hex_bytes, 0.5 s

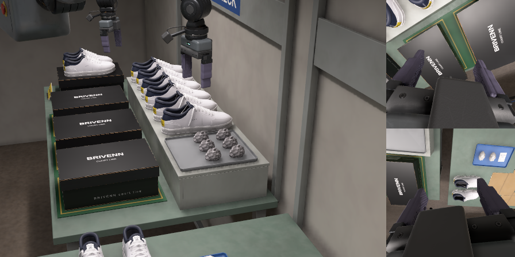R 8 482 1413, 0 100 0, 52 0 -85, 94. L -356 596 2179, 8 100 -2, -37 1 -93, 94. Base. Camera 1004, 0 42 91, 100 0 0

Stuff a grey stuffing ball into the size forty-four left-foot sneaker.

8008008008008008000008678206AD88F8AE262011800800800
